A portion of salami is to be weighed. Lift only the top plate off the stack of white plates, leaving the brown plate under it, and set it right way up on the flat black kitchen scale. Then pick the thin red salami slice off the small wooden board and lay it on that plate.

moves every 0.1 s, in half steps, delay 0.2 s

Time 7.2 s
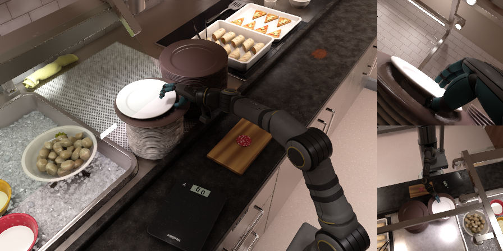C545 R474689470427565519442426534029t513518604i518560605m504559605e567663392

R511502496507502516500t503525487i499485494m500492497
R511500496507502516500t503519489i500487494m500494498
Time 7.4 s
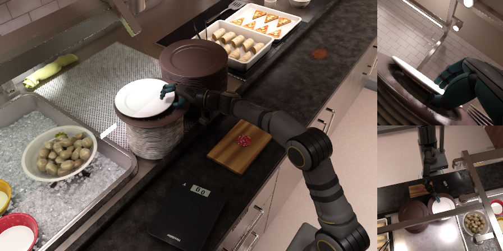C545 R474689470424562521446422533006t514533601i517550603m504555603e568662391

R511500496506502518500
R509498496505502515500t504523487i500481492m501489497
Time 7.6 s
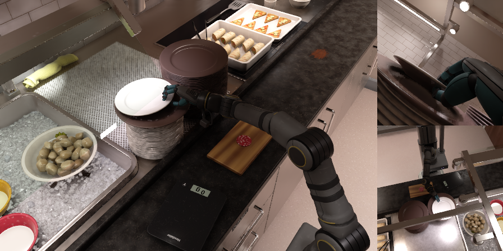C545 R475689469421557522450419531001t514537599i516549602m503552602e568662391

R507498497505502515500
R506492499505502513500t504524486i499480491m500489496
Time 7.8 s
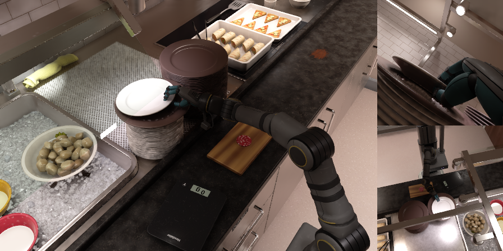C545 R476689469419553524455416530000t514538599i517549602m503552602e569662391

R504484499504502509500t504526484i499479490m500488496
R502472498503502507500t504527483
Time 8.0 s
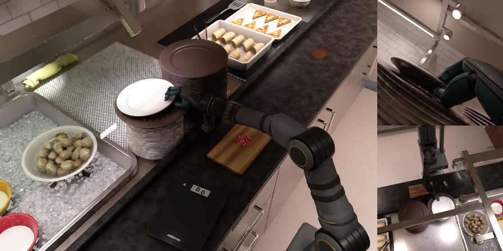C545 R476688469416549525458414529000t514537600i518548603m504550603e569662392

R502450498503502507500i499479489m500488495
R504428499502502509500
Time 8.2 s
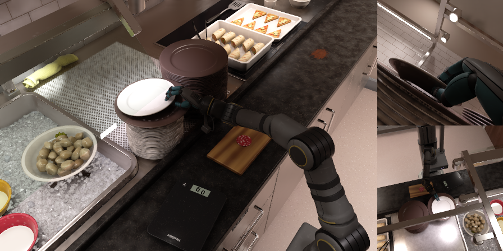C545 R476687469415546526461412528000t514537601i517547603m504549604e569662391

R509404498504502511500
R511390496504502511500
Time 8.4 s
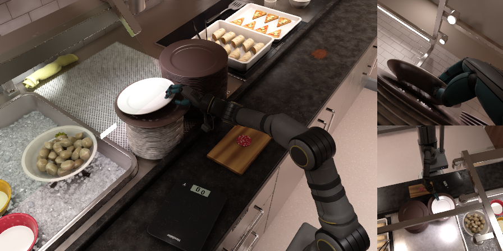C545 R476683469415544527463411528000t513537601i517547604m503549604e570661390

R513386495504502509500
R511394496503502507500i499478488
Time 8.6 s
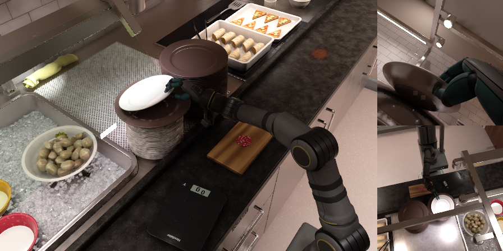C545 R477675469413541528466410527000t513538600i517547604m503549604e571659388

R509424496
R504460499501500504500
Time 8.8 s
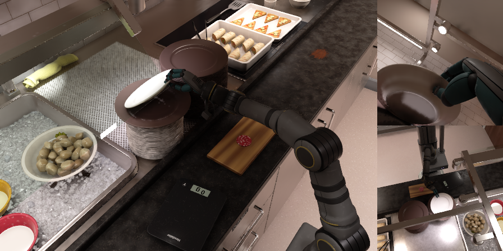C545 R478665468413539529468409526000t512538600i517548604m503549605e572658386

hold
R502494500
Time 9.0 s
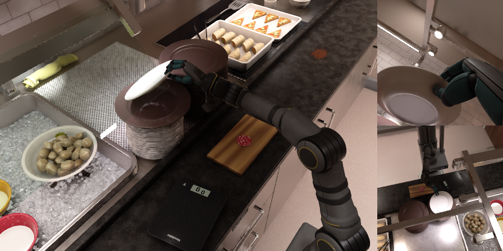C545 R479659468412538529469409526000t513538600i518548604m503549605e573657386

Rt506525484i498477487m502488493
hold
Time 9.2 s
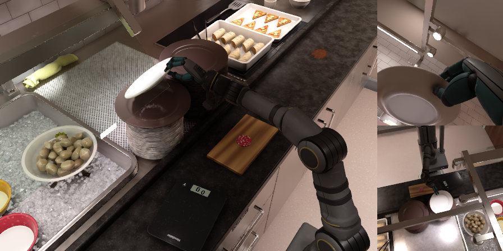C545 R479658468412538529469408526000t513538600i518548604m503549605e573657386

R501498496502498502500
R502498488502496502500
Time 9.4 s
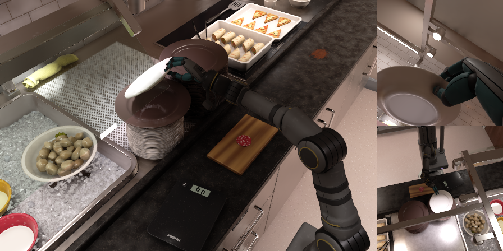C545 R479658468412538529469408526000t513538600i518548604m504549605e573657386

R505498475502490502500
R506498460500486502500
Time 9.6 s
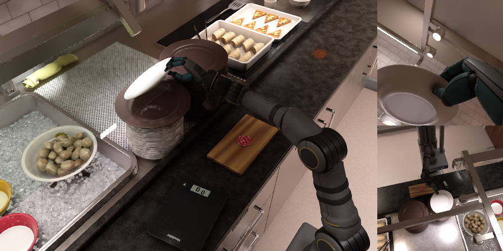C545 R479658467412537529469408526000t513538600i518548604m506549605e573657386

R509498447500482502500
R509498437500478502500
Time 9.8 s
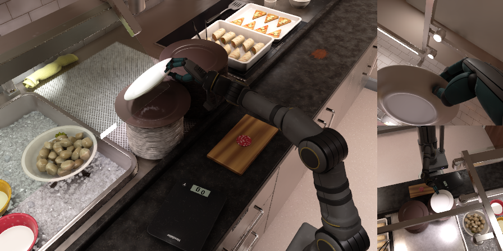C545 R479658465411537527469408524000t513538600i518548604m506549605e574656384

R513498429500476500500
R516498426500474500500
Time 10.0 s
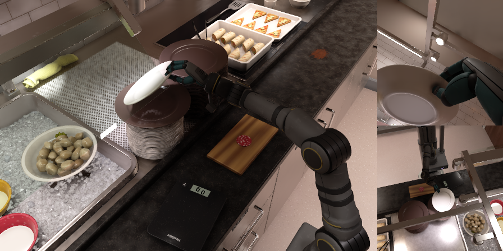C545 R480658460410537522468408523000t513538600i518548604m506549605e575655382

R518498426502474500500
R518498426502474502500t506525485m498487493
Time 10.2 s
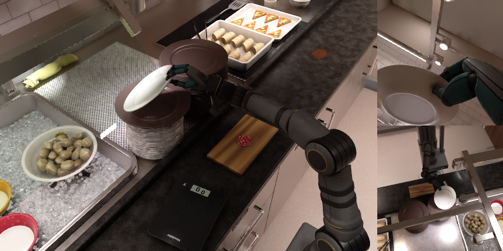C545 R481658454409537515466408521000t514538600i518548604m506549605e577653380

R520498426500474502500
R522498425500472502500
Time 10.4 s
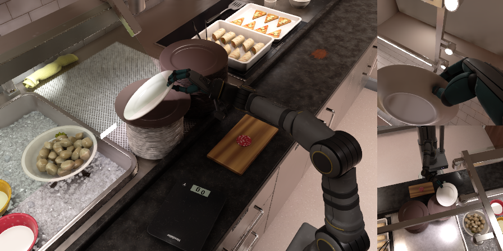C545 R482658447408537508464408518000t514538600i518548604m506549605e579652377

R524502425500472500500
R526508426500474502500
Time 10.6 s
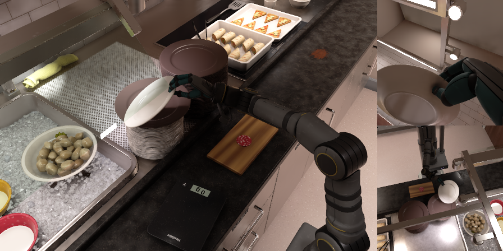C545 R484658440407537501463408515000t513538601i518548604m502548604e580651375

R528522426500474502500
R530536427500474502500
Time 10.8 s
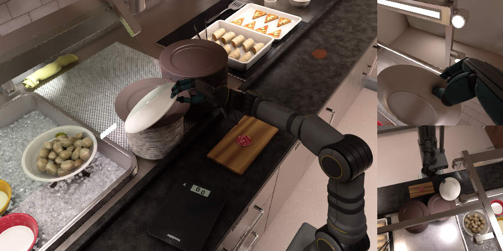C545 R486659434407537494462408512000t514537601i518548604m502547604e582650372

R530554427500474500500
R532568427500474500500
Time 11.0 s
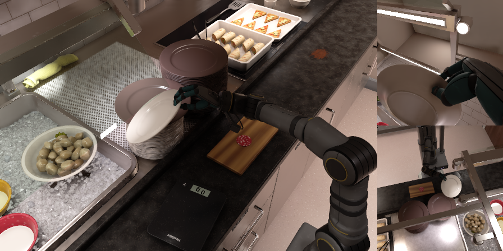C545 R488660427408537487462408509000t514537601i518548604m502547604e583650370

R534578427500474500500
R536586428500472502500
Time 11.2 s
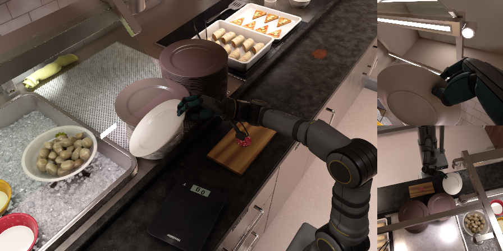C545 R491665420409537480461408506000t514537601i518548604m502547604e584649369

R538590428500472502500
R540594429500474502500
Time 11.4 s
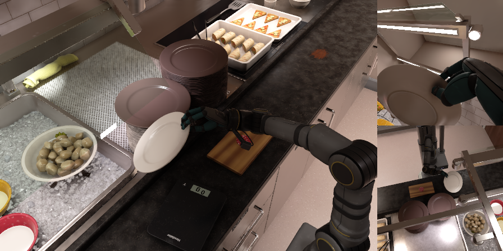C545 R494672414411538474460408503000t514537601i518548604m502547604e584649368

R539592433500474500500
R536588438500476500500
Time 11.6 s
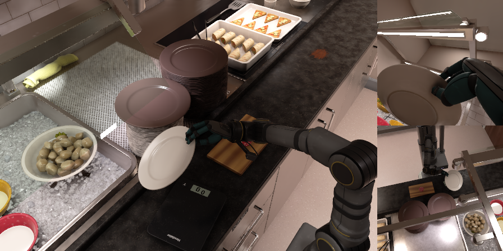C545 R497680407413537466460408500000t514537601i518548604m502547604e584649369

R531580449500480500500
R524570462500484502500
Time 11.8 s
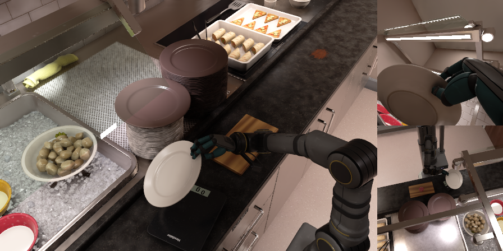C545 R500688401416537460460408497000t514537601i518548604m502547604e583650371

R518564475500490500500i499476486m503489493
R509558488501494496500
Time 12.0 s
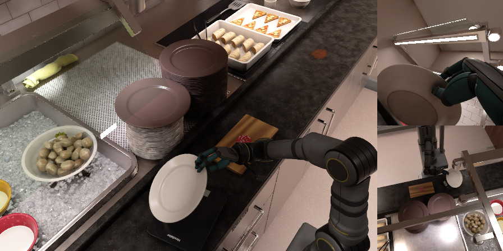C545 R503695396419537456461408495000t514537601i518548604m502547604e582650373

R507556497504496491500
R509554504507496487500
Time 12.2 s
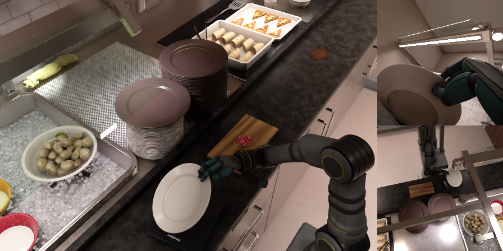C545 R504700394420538454461408494000t514538601i517548604m504547604e580651376

R514554509510496484500
R518554512510496480500
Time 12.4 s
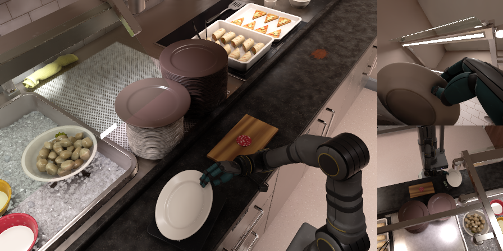C545 R505705394422541453458410492000t515538601i517548604m506547604e579652378

R520556512511498476500
R520558512514496472500
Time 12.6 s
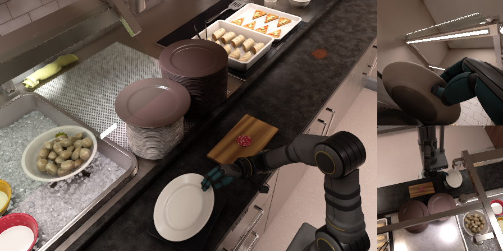C545 R506710395424546453454412489000t515537601i517547604m506547604e579653379

R518556512514496472500t504528483i500479487m498490494
R512550509513496476500
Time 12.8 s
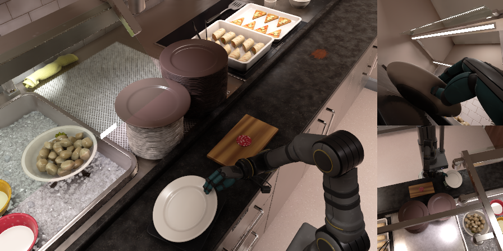C545 R508715396428552454448416486000t515536602i517546603m506547603e578653380

R509538506510498484500t505530481i500481489
R505528503506500489500
